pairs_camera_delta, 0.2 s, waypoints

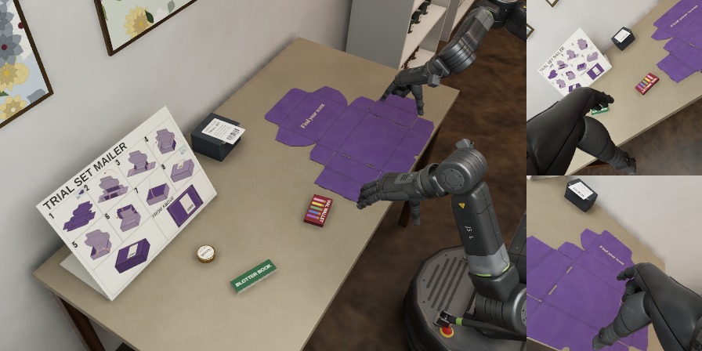R 406 -207 1444, 0 69 73, -83 -40 38, 72, tips 15 -12 123, 15 105 124, 6 44 74, -10 40 67, -21 38 62. L 281 74 1084, 0 69 73, 83 40 -38, 96, tips 15 12 123, 21 -106 124, 4 -106 125, -13 -107 122, -28 -104 102. Base. Camera 1089, 0 -69 -73

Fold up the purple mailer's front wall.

R: position x=+0 y=+0 z=+0 grip=-1 thumb thumb_x=+0 thumb_y=+0 thumb_z=+0 index index_x=+0 index_y=+0 index_z=+0 middle middle_x=+0 middle_y=+0 middle_z=+0 ring ring_x=+1 ring_y=+0 ring_z=+0 little little_x=+1 little_y=+0 little_z=-2 | L: position x=-2 y=+0 z=+3 rotation rx=+0.5 ry=+0.4 rz=+0.3 | base forward=+0 left=+0 turn_left=+0.0
